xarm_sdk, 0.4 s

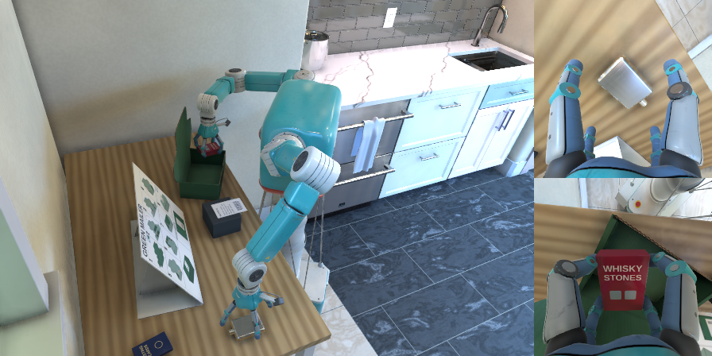R 386 -9 918, -1 1 -100, 4 100 1, 78, tips 0 -46 123, 46 0 123, 0 45 123, -46 0 123. L 33 667 866, -1 -2 -100, -62 78 -1, 126, tips 0 73 123, 73 0 123, 0 -73 123, -73 0 123. Base. Camera -99 1305 1870, 13 -78 -62, -97 -22 7
right.set_servo_cartesian([385.9, -9.2, 917.7, 179.7, -0.3, 177.7])
right.set_gripper_position(528)
right.move_thumb(0.0, -46.3, 123.0)
right.move_index(45.8, 0.0, 122.9)
right.move_middle(0.0, 45.4, 122.9)
right.move_ring(-45.8, 0.0, 123.2)
left.set_servo_cartesian([32.7, 667.2, 865.7, -179.5, -0.9, -141.7])
left.set_gripper_position(850)
left.move_thumb(0.0, 73.2, 122.8)
left.move_index(73.0, 0.0, 123.4)
left.move_middle(0.0, -73.1, 122.8)
left.move_ring(-73.0, 0.0, 123.1)
base.move(0.0, 0.0, 0.0)

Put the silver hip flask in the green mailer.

right.set_servo_cartesian([398.8, 11.1, 903.5, 179.8, -0.3, 151.3])
right.set_gripper_position(427)
right.move_thumb(-1.0, -36.4, 122.0)
right.move_index(33.8, 1.0, 121.2)
right.move_middle(-6.0, 28.4, 120.8)
right.move_ring(-28.7, 1.0, 121.1)
left.set_servo_cartesian([32.2, 667.4, 865.4, -179.7, -0.8, -141.8])
left.move_thumb(0.0, 73.0, 122.5)
left.move_index(72.2, 0.0, 122.9)
left.move_middle(0.0, -72.7, 122.7)
left.move_ring(-73.2, 0.0, 122.7)
